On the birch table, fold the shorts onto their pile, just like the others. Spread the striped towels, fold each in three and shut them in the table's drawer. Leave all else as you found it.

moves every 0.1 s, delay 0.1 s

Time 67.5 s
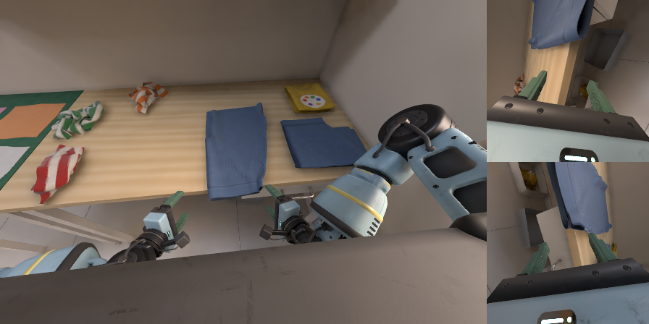C554 R523629307465549580495414550077e586557307 L453625301517548586505587450078e371580238 E494554

hold
R495500500 L509503500500499500497
R489501500500500500497e498510499 L518505501
R484501501e500515497 L525506502
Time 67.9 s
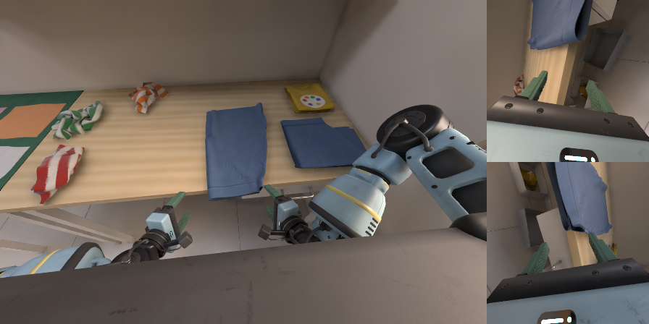C554 R521629307465549580495414550077e586557307 L456626301517549586505586450075e372581239 E494554

R482501502e500517496 L529507504
R483500502e500516495 L528506505
R485500502e502515495 L524505506
R488500504e502511496 L519502508500500500497
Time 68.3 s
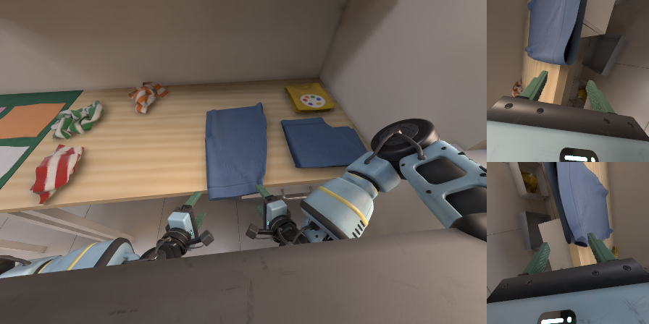C554 R514629307466549580495414550074e586564305 L467628303517548586505587450075e382591245 E494554

R490500506e501508497 L515501509
R492499509e504506496 L512500511
R493500512e508507495 L510500513
R496500512e508506495 L507500512
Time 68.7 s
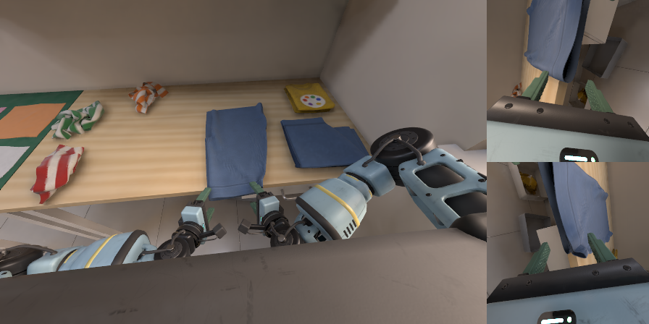C554 R509629312466549580495414550074e588568303 L474629308516548586505587450072e389595252 E494554

R498500509e507504496 L504500509
L501499505
R500500501 L500500502
hold
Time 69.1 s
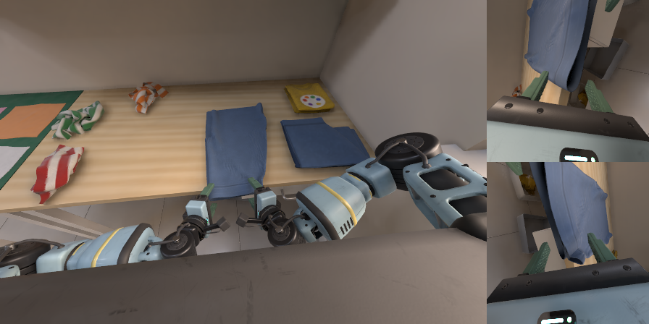C554 R508629314466549580495414550074e589570302 L475629311517548586505586450072e390595253 E494554

hold
R500500503500500500493 L501498503501500500494
R500500507500500500487 L501497507500500500488
R500501508 L501497508
R500501508 L502498508
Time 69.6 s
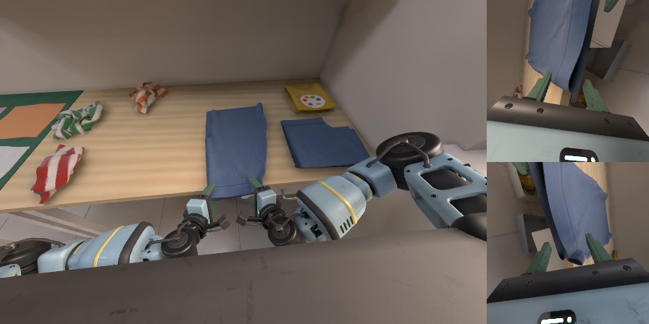C554 R508629316465549580495414550060e590569302 L475628312517548586505587450060e391595254 E494554

R500500505 L501499504
hold
hold
hold
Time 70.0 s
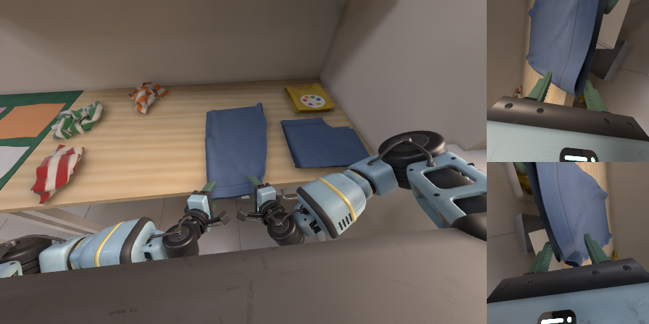C554 R508629318466549580495414550061e591568302 L476628314517548586505587450060e391594255 E494554

R500500500500500500488 L500500500500500500488
hold
hold
hold
R500500500500500500488 L500500500500500500488
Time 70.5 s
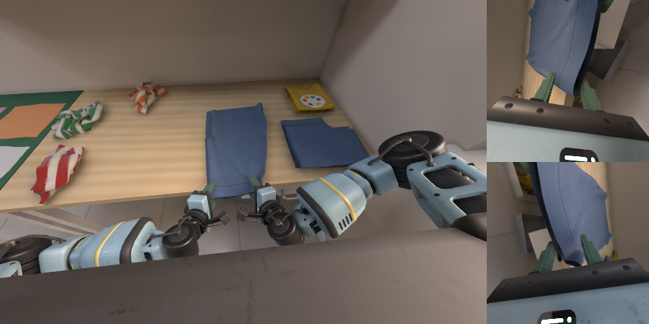C554 R508629318466549580495414550049e591568302 L476628314517548586505587450048e391594255 E494554

hold
hold
hold
R500500500500500500488 L500500500500500500490
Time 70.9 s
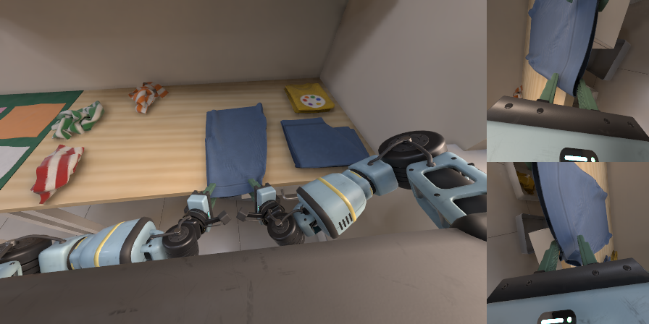C554 R508629318466549580495414550037e591568302 L476628314517548586505587450036e391594255 E494554

L500500500500500500490
L500500500500500500497
hold
hold
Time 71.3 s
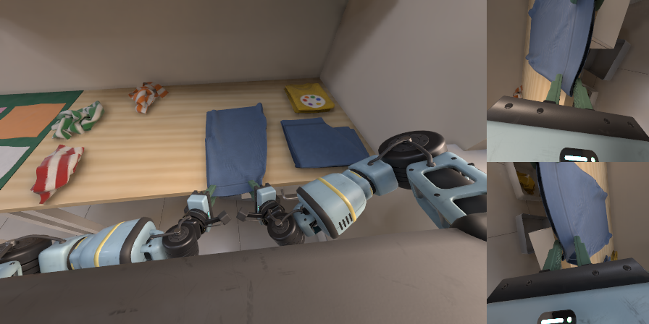C554 R508629318466549580495414550025e591568302 L476628314517548586505587450023e391594255 E494554

hold
R500500500500500500488 L500500500500500500490
hold
L500500500500500500497
hold
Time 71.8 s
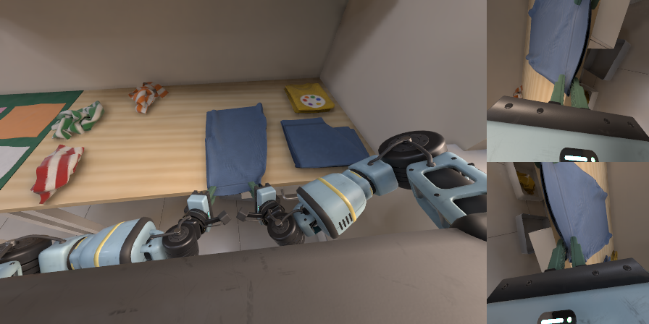C554 R508629318466549580495414550013e591568302 L476628314517548586505587450010e391594255 E494554

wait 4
L500501500500500500503
hold
hold
hold
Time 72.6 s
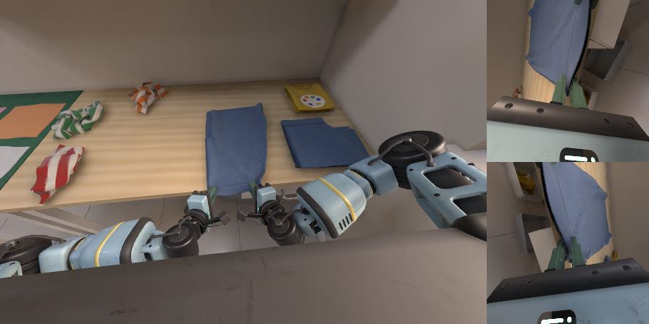C554 R508629318466549580495414550013e591568302 L476628314517548586505587450010e391594255 E494554

L500500500500500500503
L500500500500500500503
L500500500500500500497
hold
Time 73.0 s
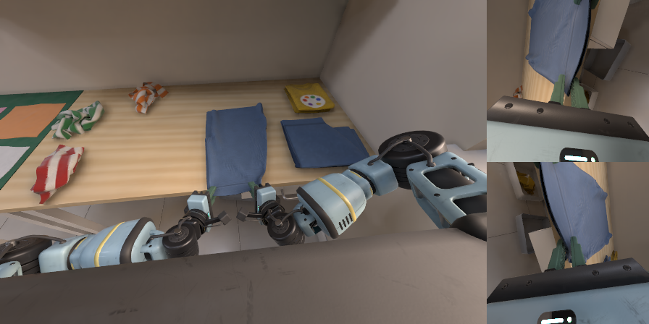C554 R508629318466549580495414550013e591568302 L476628314517548586505587450013e391594255 E494554

L500500500500500500494
hold
L500500500500500500506
hold
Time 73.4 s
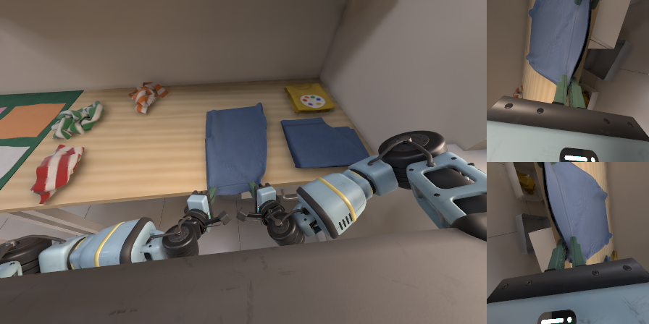C554 R508629318466549580495414550013e591568302 L476628314517548586505587450008e391594255 E494554

hold
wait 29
R500500500500500500494 L500500500500500500494
R500500500500500500494 L500500500500500500494
L500500500500500500494
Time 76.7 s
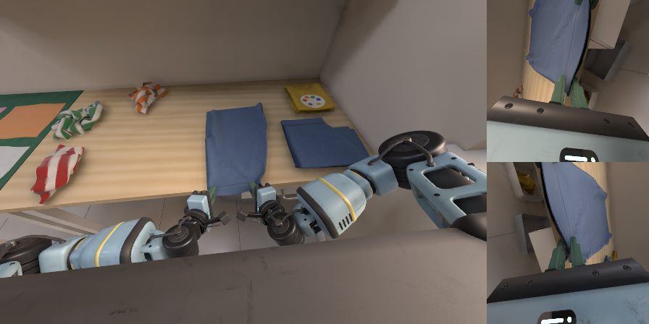C554 R508629318466549580495414550006e591568302 L476628314517548586505587450006e391594255 E494554

L500501500
hold
hold
L500501500500500500490
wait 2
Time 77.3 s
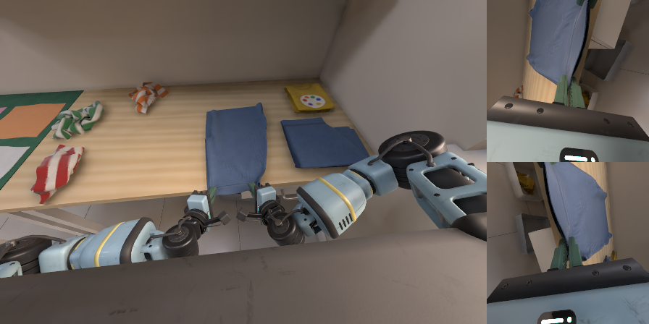C554 R508629318466549580495414550006e591568302 L476628314517548586505587451005e391594255 E494554

hold
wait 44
R500497500497500500500 L500497500496500500500
R500493499493500500500 L500493499492500499500
R500488498489500499500 L500488498489500499500e498488512
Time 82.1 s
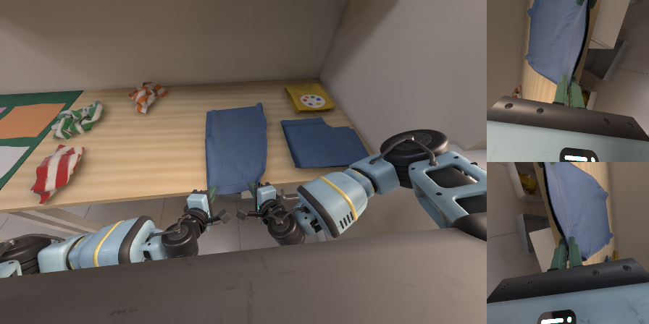C554 R508628318466551579495415553006e591568303 L476627314517551584506585447005e391594256 E494554

R501485497487500498500 L500485497487500499500e498486515
R501483496486500498500e506473505 L501483496486500499500e499486515
R500482495486500499500e506472504 L501483496486500499500e500486514
R500481495486500499500 L500482496486500499500e500485514
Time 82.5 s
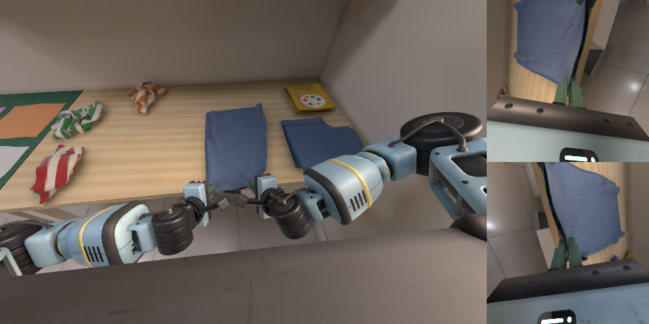C554 R509621316467566567493427568006e594558304 L476620313518566573507573432005e390588261 E494554

R501482494486500498500 L500482495486500499500e500485514
R501482494486500498500 L501482494486500498500e501485514
R501481494486500498500 L501481493486500498500e502485513
R501480493486500499500 L501480493486500499500
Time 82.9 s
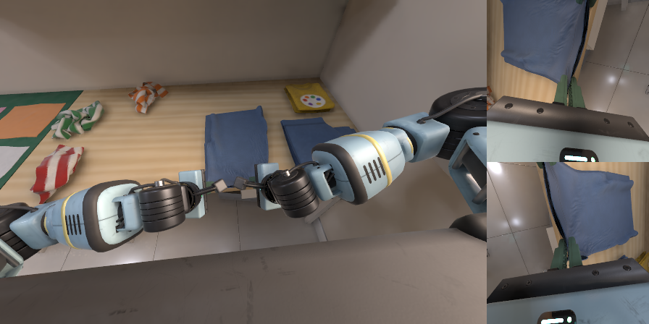C554 R509613314469580552492444582006e596547305 L476612310520579558509557418005e390581267 E494554

R501479492487500499500 L501479493487500499500
R501479491488500498500 L501479492487500499500
R501479490488499498500 L501479491488500499500
R502478489488500499500 L501479489488500499500
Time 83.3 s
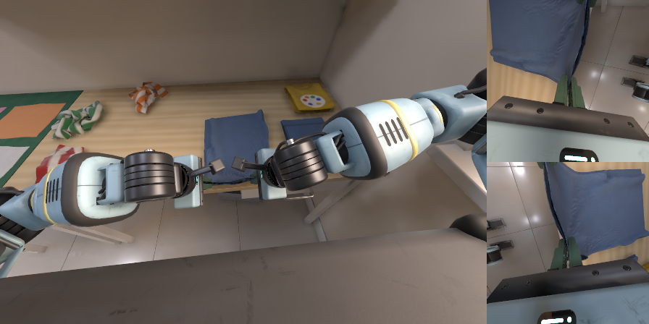C554 R509604311471589535490460591006e599537304 L477602307521589541510540409005e392576272 E494554

R502477487488500499500e504480496 L501477487488500499500
R501477486488500499500e503480496 L501476486488500499500
R501477485488500499500 L501476486488500499500
R502476484488500499500 L501476485488500499500e504484511
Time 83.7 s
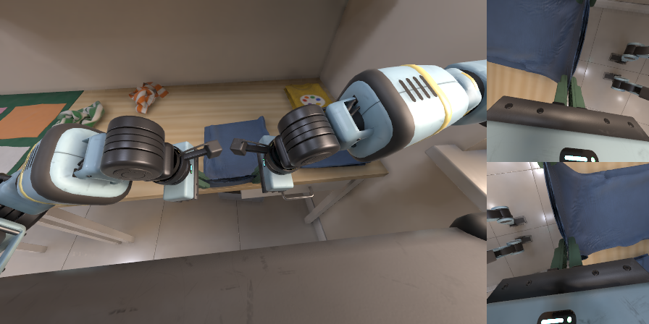C554 R510594305472594519490477597006e600529303 L477593302523594525511523403005e394571277 E494554

R502476484488500498500 L501477484488501499500e499477511
R502479486490500499500 L501479487490500499500e499479508
R501484489493500499500 L501484491493500500500
R501492495 L501492494496500500500
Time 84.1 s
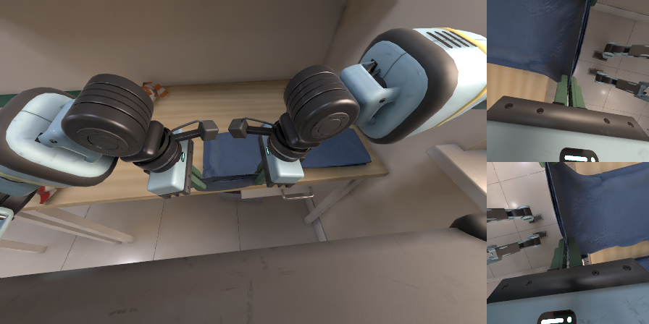C554 R510583298473596503490494599006e602523301 L478582295525596509511507401005e395561281 E494554

L500498498498500500500
R500500500499500500500
hold
hold
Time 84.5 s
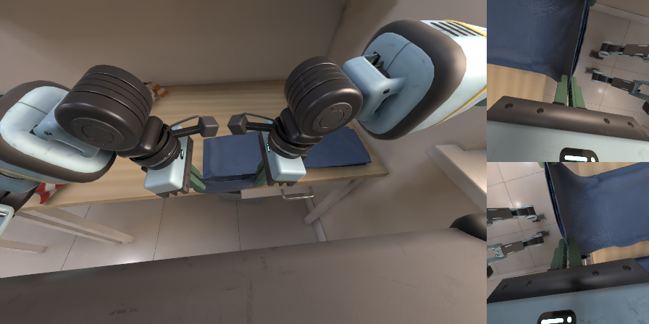C554 R510583298474596502490495599006e602523301 L478581295525597508511505401005e395560282 E494554

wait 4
R500496497 L500496498e499494501
R501492495 L500492496499500500500e497488502
R501489494499500500500 L500489494498500500500e497483502
R501486493498500500500 L501487492e499484503
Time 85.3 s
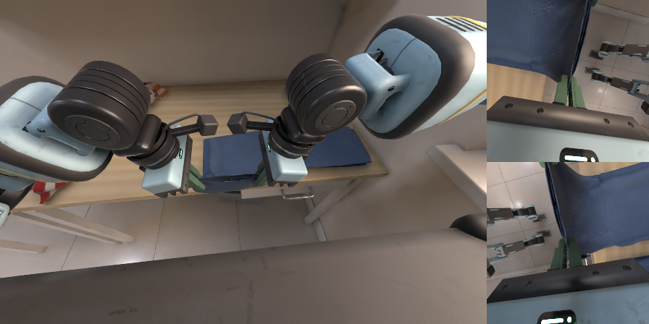C554 R511581297474596502490495599006e602522301 L478579294525597508511505401005e394558282 E494554

R501484492498500500500 L500485492498500500500
R501485491498500499500 L500485491
R501485491498500499500 L501484492498500500500
R501485492 L501485492
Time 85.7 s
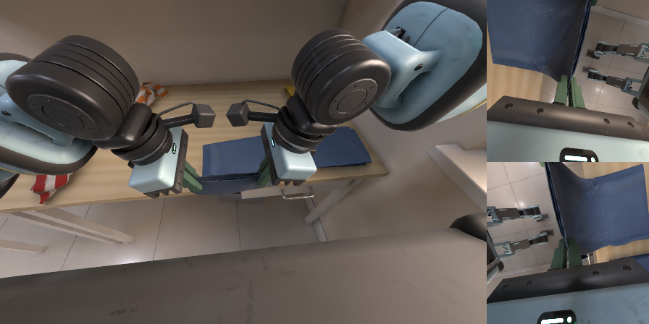C554 R511574294474597499490498599006e602519300 L478573290525597506511503401005e394552283 E494554

R501488494499500500500e501491496 L500487493498500500500e502490502
R501491495 L500491494e498488500
R501495497499499500500 L500496497499500500500e497490499
Le499497500
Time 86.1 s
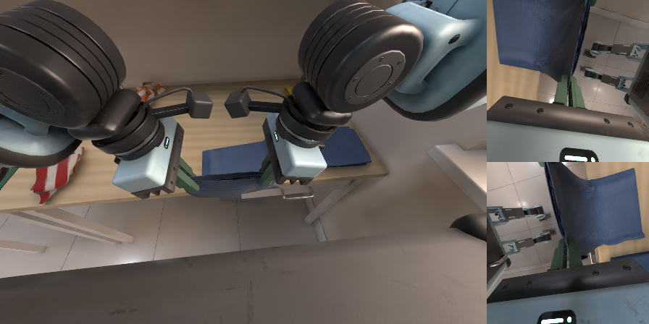C554 R511569291474597498490500600006e602515298 L479568287525597503511501401005e395547284 E494554

hold
hold
L499499500
hold
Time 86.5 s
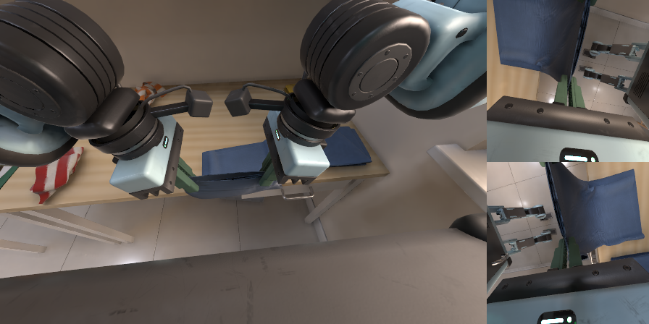C554 R511569290474597497489500599006e602515298 L479567287525597503511500401005e395546284 E494554

hold
hold
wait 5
R500495496 L500495497
R500490493 L499490494
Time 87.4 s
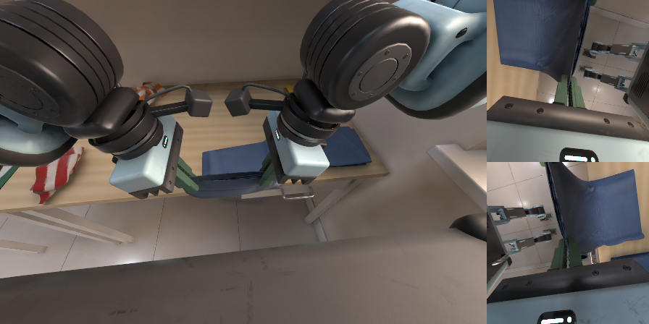C554 R511568290474596497489500599006e602515298 L479567287525597503511500401005e395546284 E494554

R500486493 L499487494
R500486496 L499486496
R499488501 L499487500e500488500
R499489507 L498490506e498486498
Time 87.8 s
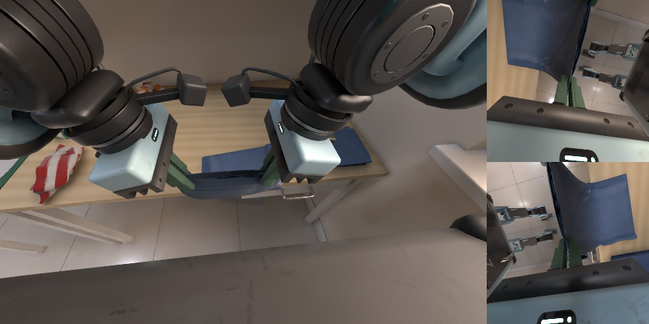C554 R511563288474596497489500599006e602513298 L478561285526597503511500401005e395543285 E494554

R497491517501500500500 L496492516501499500500e495486496
R495493526502499500500 L495494525502499500500e497491497
R495495531502499500500 L495496531502499501500
R495497533502499500500 L495498533502499501500
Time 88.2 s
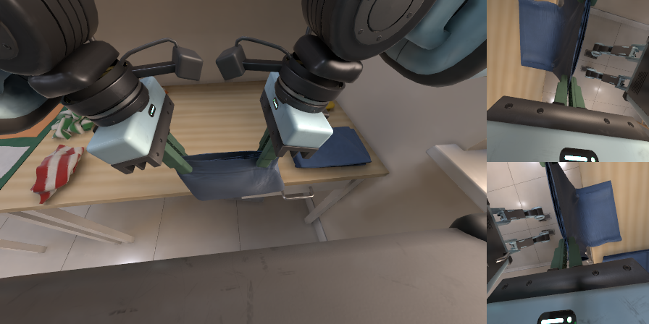C554 R509559297474597499488498599006e601512298 L477558293525597505512502401005e394538284 E494554

R494499533502499500500e493504505 L495500532502499500500
R494501532502499500500e492501504 L494501530502499500500
R493502531502499501500 L494502530502499500500
R494502531502499501500 L494503530502499500500
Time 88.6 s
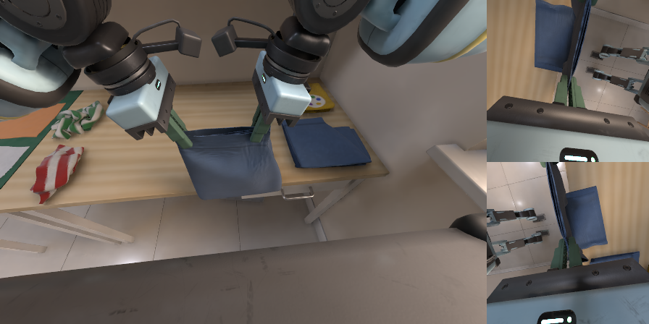C554 R506560313474596501487495599006e597514301 L474558309525597508513505401005e394539284 E494554

R494504531502499500500 L495505530
R494506530 L495506529502499500500
R494509529502499501500 L495510527502498501500
R495513528e492507505 L496513526
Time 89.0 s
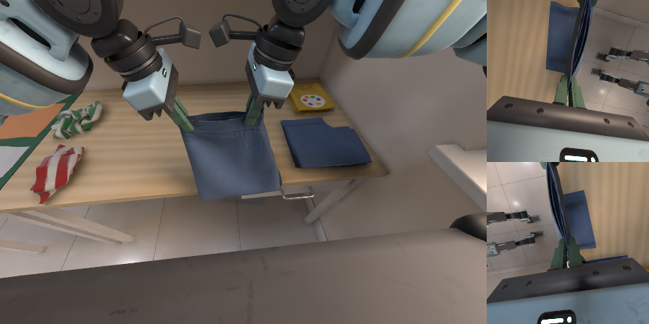C554 R504562325474596502485494599006e593517303 L472561320524596511514507401005e395540285 E494554

R495516528501499500500 L496516526501499500500
R495518527502499500500 L496519526502498500500
R496520526 L496521524
R496520524501499501500 L497520523501499500500
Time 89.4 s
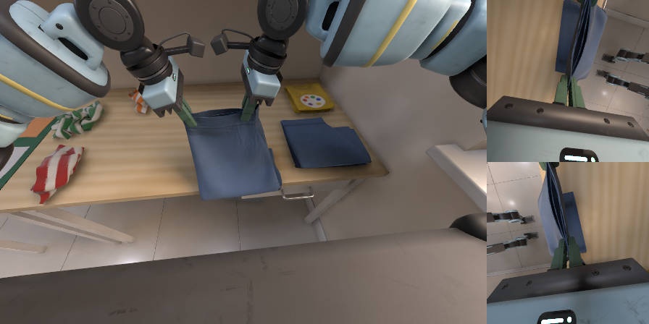C554 R502571339473596504484491598006e588523306 L470570333523596513517509402005e398545286 E494554

R496519522501499501500 L497519521501499500500e502505501
R496518521501499500500 L497519520501499500500
R496518520e488507504 L496519519
R496519519 L497520518
